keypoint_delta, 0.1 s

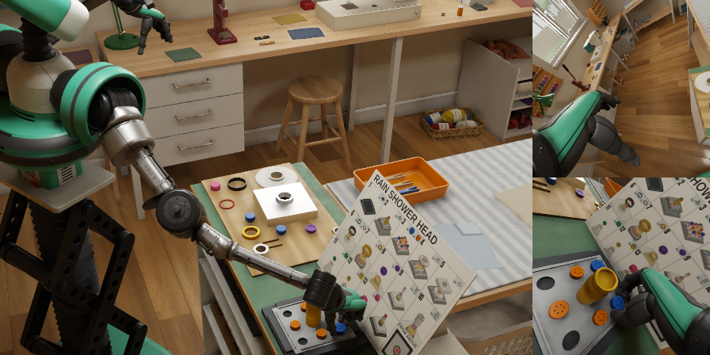R 166 1146 1108, 2 100 -1, 63 -1 77, 28, tips 15 25 125, 24 68 125, 7 67 125, -10 42 58, -22 42 52. L -328 784 1881, 0 100 0, -61 0 -79, 96, tips 15 12 123, 21 -106 124, 4 -106 125, -13 -107 122, -28 -104 102. Base. Camera 1189, 0 56 83, 100 0 0

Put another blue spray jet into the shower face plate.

R501497500495500495504500505t500497500i500502500m500505500r500499503l501498502 L500500500 B500500500
